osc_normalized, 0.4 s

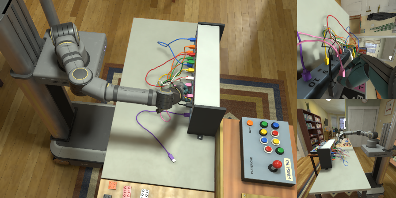R 585 -140 184, 66 8 -75, -13 99 0, 12, tips 18 23 103, 13 59 105, 6 37 54. Base. Camera 490 -824 1262, -6 51 -86, 99 12 0

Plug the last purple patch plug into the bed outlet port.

[-0.317, -0.185, 0.099, -0.003, -0.004, -0.209, 0.60, -0.014, -0.005, 0.004, 0.000, -0.016, 0.000, 0.000, 0.002, 0.037, -0.002, 0.000, -0.001]
